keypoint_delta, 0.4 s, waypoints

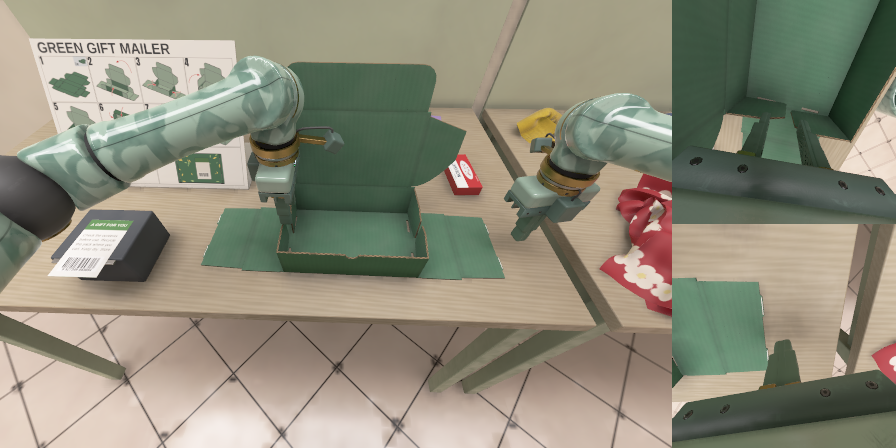R 340 400 318, 1 100 -3, 99 0 15, 0. L -88 367 349, -1 100 3, -4 3 -100, 37. Base. Camera 1229, 0 76 65, 100 0 0

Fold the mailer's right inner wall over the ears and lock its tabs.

R490536506495500500504500502 L499512504498500492499501501 B500500500
